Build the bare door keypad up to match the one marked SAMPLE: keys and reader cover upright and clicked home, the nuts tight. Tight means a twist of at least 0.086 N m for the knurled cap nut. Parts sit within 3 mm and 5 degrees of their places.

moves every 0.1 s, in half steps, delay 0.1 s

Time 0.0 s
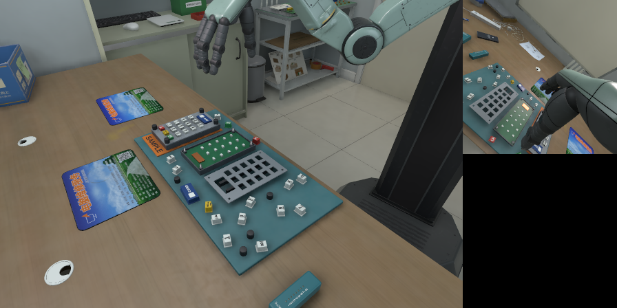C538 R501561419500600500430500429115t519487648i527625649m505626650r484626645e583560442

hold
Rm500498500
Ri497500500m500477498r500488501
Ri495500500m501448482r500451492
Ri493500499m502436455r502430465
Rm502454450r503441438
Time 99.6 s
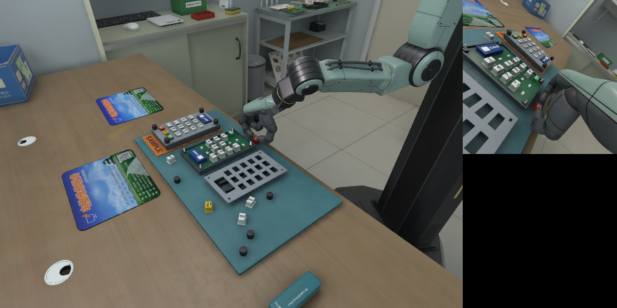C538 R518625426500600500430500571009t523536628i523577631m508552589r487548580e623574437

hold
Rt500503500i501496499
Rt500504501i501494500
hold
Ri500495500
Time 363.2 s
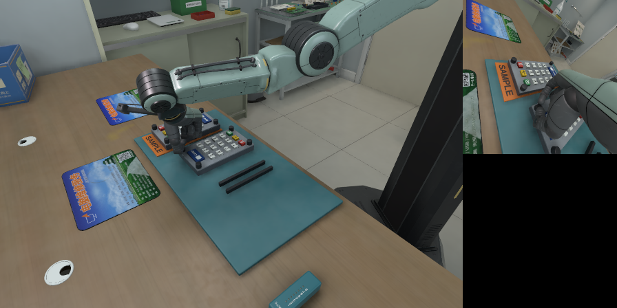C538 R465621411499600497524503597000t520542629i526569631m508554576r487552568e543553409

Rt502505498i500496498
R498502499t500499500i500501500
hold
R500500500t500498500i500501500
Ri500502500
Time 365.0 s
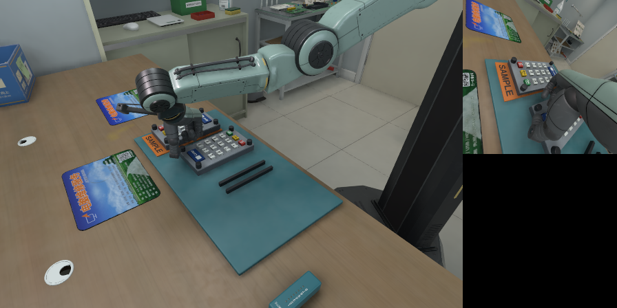C538 R465620411499600497524503597027t522524628i522588630m508552590r487549579e543552410

R500478500
R498472503500498500500
R490458513500490500500
R481448526501482498500
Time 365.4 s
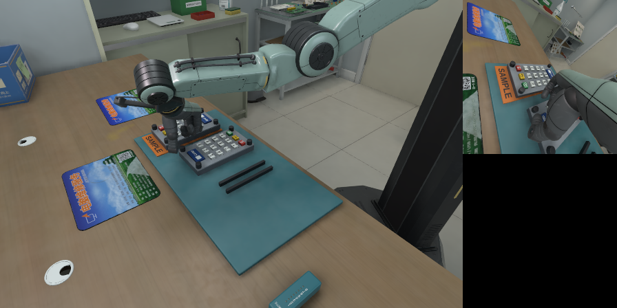C538 R464616411499600497524503597027t522524628i522588630m508552590r487549579e543553410

R474446542501474498500
R470452556502468501500
R475470567502462501500
R484484575503456499500
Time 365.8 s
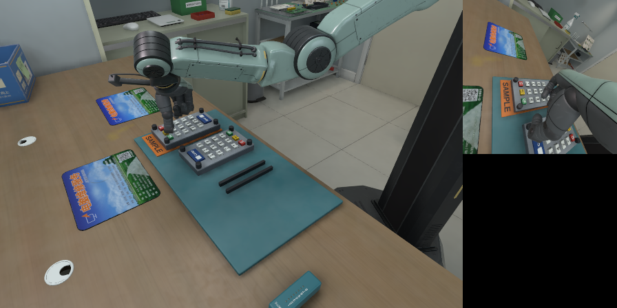C538 R459604420500600497505503600027t522524628i522588630m508552590r487549579e544557414

R501496574504458500500
R516500569503462502500
R523502566502464501500
R525500558502468501500
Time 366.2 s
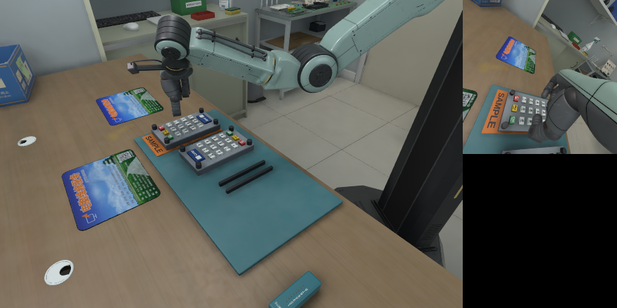C538 R459602436501600499473501596027t522524628i522588630m508552590r487549579e551571424

R525502546502474501500
R516502527502486501500
hold
R501500498
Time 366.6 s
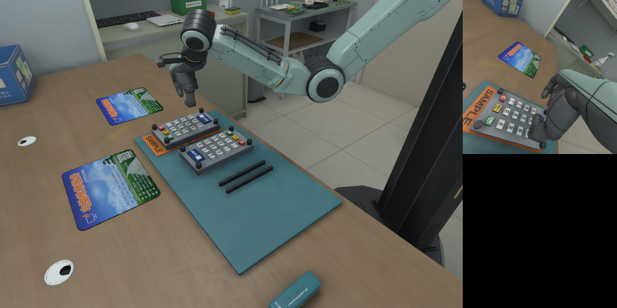C538 R464602446500600500455500589027t522524628i522588630m508552590r487549579e559581430

hold
hold
hold
hold
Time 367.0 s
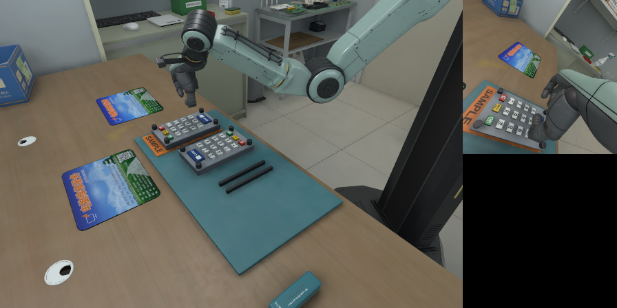C538 R464602445500600500455500590027t522524628i522588630m508552590r487549579e559581430

hold
hold
R499500502500498500500
hold
hold
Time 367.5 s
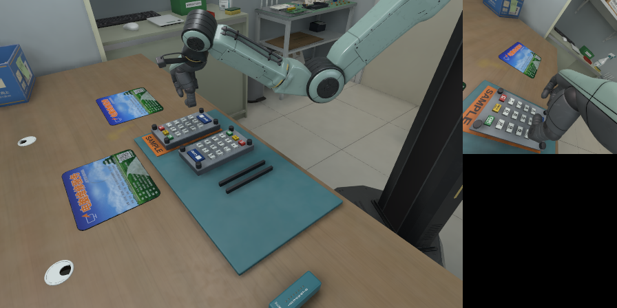C538 R464602446500600500455500589027t522524628i522588630m508552590r487549579e559581430

hold
hold
hold
hold
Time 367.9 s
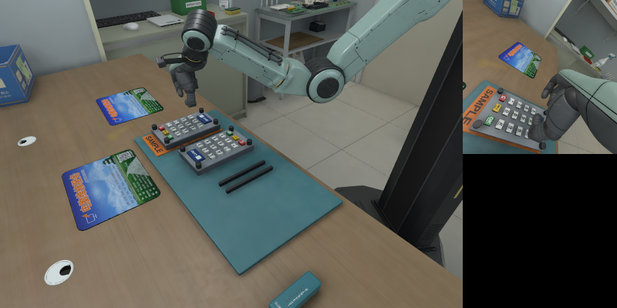C538 R464602446500600500455500589027t522524628i522588630m508552590r487549579e559581430

hold
hold
hold
hold
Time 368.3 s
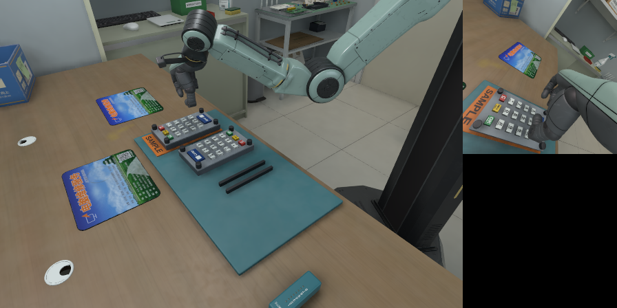C538 R464602446500600500455500589027t522524628i522588630m508552590r487549579e559581430

done
